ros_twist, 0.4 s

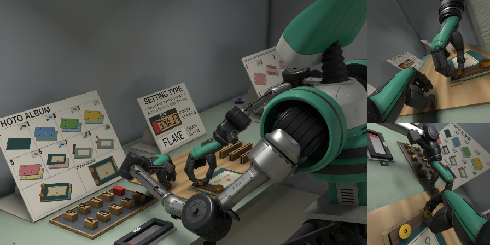R 448 36 820, 1 1 -100, 84 54 2, 16, tips 13 32 124, 24 62 125, 6 64 125, -10 43 56, -22 41 51. L 540 71 806, -4 -51 -86, -25 84 -48, 12, tips 15 -34 124, 21 -61 126, 4 -61 125, -12 -61 122, -28 -64 109. Base. Camera -424 1378 1522, 55 -78 -31, -82 -57 0

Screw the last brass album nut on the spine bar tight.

right_twist: {linear: {x: 0.000, y: 0.000, z: -0.001}, angular: {x: 0.00, y: 0.00, z: -0.11}}
right_gripper: {position: 0.000}
right_thumb: {thumb_x: -0.004, thumb_y: -0.011, thumb_z: 0.005}
right_index: {index_x: 0.002, index_y: 0.004, index_z: 0.001}
right_middle: {middle_x: 0.000, middle_y: 0.000, middle_z: 0.000}
right_ring: {ring_x: 0.000, ring_y: 0.000, ring_z: 0.000}
right_little: {little_x: 0.000, little_y: 0.000, little_z: 0.000}
left_twist: {linear: {x: 0.000, y: 0.000, z: 0.000}, angular: {x: 0.00, y: 0.00, z: 0.00}}
left_gripper: {position: 0.030}
left_thumb: {thumb_x: 0.000, thumb_y: 0.000, thumb_z: 0.000}
left_index: {index_x: 0.000, index_y: 0.000, index_z: 0.000}
left_middle: {middle_x: 0.000, middle_y: 0.000, middle_z: 0.000}
left_ring: {ring_x: 0.000, ring_y: 0.000, ring_z: 0.000}
left_little: {little_x: 0.000, little_y: 0.000, little_z: 0.000}
cmd_vel: {linear: {x: 0.000, y: 0.000}, angular: {z: 0.000}}
